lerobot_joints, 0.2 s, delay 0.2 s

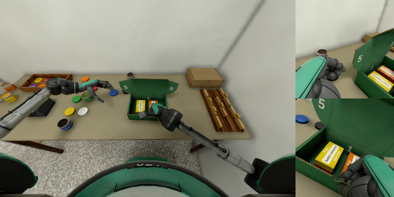R joints 12 33 -50 128 2 -74 67, 360 -18 843, 1 27 -96, 100 0 1, 0, tips 16 43 123, 21 55 125, 4 55 124, -13 55 121, -27 53 110. L joints 16 58 -21 91 118 -55 -21, 464 233 914, -21 -70 -68, -91 40 -13, 80, tips 15 1 125, 21 -94 126, 4 -94 125, -12 -95 122, -28 -95 107. Torso joints 298. Base. Head 0 49. Camera 106 1 1345, 60 0 -80, 0 -100 0
{"right_j1.pos": 12.1, "right_j2.pos": 33.0, "right_j3.pos": -50.4, "right_j4.pos": 128.0, "right_j5.pos": 1.5, "right_j6.pos": -74.2, "right_j7.pos": 66.6, "right_grip.pos": 0, "right_thumb_x.pos": 16.1, "right_thumb_y.pos": 42.7, "right_thumb_z.pos": 123.2, "right_index_x.pos": 21.2, "right_index_y.pos": 54.9, "right_index_z.pos": 124.8, "right_middle_x.pos": 3.6, "right_middle_y.pos": 54.9, "right_middle_z.pos": 124.1, "right_ring_x.pos": -12.6, "right_ring_y.pos": 54.7, "right_ring_z.pos": 120.8, "right_little_x.pos": -27.4, "right_little_y.pos": 53.5, "right_little_z.pos": 109.6, "left_j1.pos": 16.4, "left_j2.pos": 57.7, "left_j3.pos": -20.7, "left_j4.pos": 91.1, "left_j5.pos": 117.7, "left_j6.pos": -55.1, "left_j7.pos": -20.9, "left_grip.pos": 83, "left_thumb_x.pos": 14.8, "left_thumb_y.pos": 0.6, "left_thumb_z.pos": 124.6, "left_index_x.pos": 20.8, "left_index_y.pos": -94.2, "left_index_z.pos": 125.6, "left_middle_x.pos": 3.7, "left_middle_y.pos": -94.4, "left_middle_z.pos": 125.3, "left_ring_x.pos": -12.3, "left_ring_y.pos": -94.9, "left_ring_z.pos": 121.8, "left_little_x.pos": -28.2, "left_little_y.pos": -95.3, "left_little_z.pos": 106.9, "t1.pos": 298.2, "forward.pos": 0.0, "left.pos": 0.0, "turn_left.pos": 0.0, "pan.pos": 0.0, "tilt.pos": 48.9}

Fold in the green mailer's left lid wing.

{"right_j1.pos": 11.6, "right_j2.pos": 33.0, "right_j3.pos": -50.7, "right_j4.pos": 127.1, "right_j5.pos": 1.3, "right_j6.pos": -73.9, "right_j7.pos": 66.8, "right_grip.pos": 0, "right_thumb_x.pos": 18.0, "right_thumb_y.pos": 66.3, "right_thumb_z.pos": 112.1, "right_index_x.pos": 19.8, "right_index_y.pos": 42.3, "right_index_z.pos": 118.8, "right_middle_x.pos": 4.1, "right_middle_y.pos": 49.0, "right_middle_z.pos": 121.6, "right_ring_x.pos": -12.0, "right_ring_y.pos": 51.8, "right_ring_z.pos": 119.9, "right_little_x.pos": -27.7, "right_little_y.pos": 52.2, "right_little_z.pos": 109.2, "left_j1.pos": 28.7, "left_j2.pos": 52.7, "left_j3.pos": -32.0, "left_j4.pos": 90.3, "left_j5.pos": 104.3, "left_j6.pos": -55.3, "left_j7.pos": -5.6, "left_grip.pos": 84, "left_thumb_x.pos": 14.6, "left_thumb_y.pos": 0.6, "left_thumb_z.pos": 124.5, "left_index_x.pos": 20.8, "left_index_y.pos": -94.1, "left_index_z.pos": 125.7, "left_middle_x.pos": 3.8, "left_middle_y.pos": -95.2, "left_middle_z.pos": 125.2, "left_ring_x.pos": -12.3, "left_ring_y.pos": -95.4, "left_ring_z.pos": 121.8, "left_little_x.pos": -27.9, "left_little_y.pos": -95.0, "left_little_z.pos": 106.6, "t1.pos": 297.9, "forward.pos": 0.0, "left.pos": -0.2, "turn_left.pos": 0.0, "pan.pos": -0.2, "tilt.pos": 48.9}
